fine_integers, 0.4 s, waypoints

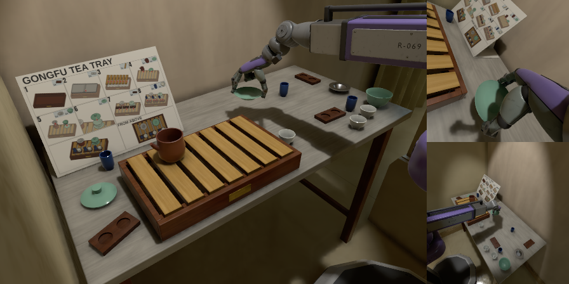R 692 31 115, -1 4 -100, 89 45 1, 91, tips 14 -4 122, 24 102 120, 6 103 123, -8 28 65, -17 31 56. Base. Camera 55 735 575, 62 -53 -58, -66 -75 -3
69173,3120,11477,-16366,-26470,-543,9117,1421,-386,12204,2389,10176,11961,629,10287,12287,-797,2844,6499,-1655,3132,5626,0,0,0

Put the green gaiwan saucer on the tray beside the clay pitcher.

62844,17199,11444,-14414,-27333,-864,7627,1427,1192,12303,2353,9432,12153,624,9308,12389,-809,2863,6376,-1616,3141,5707,-1,-4,0
